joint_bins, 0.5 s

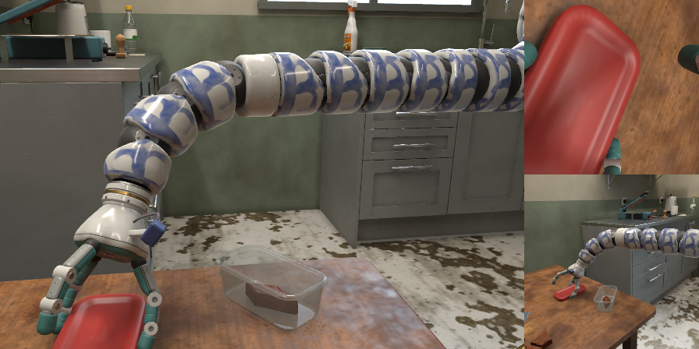R joints -16 30 1 0 32 -22 3, 1014 190 40, 29 56 -78, 95 -5 32, 122, tips 0 -72 147, 57 33 147, -59 35 146. Torso joints 209. Camera 891 709 366, -16 -95 -27, -99 17 1

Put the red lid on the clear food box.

129 130 127 124 130 131 123 159 128 141 129 116 121 129 138 121 129 128
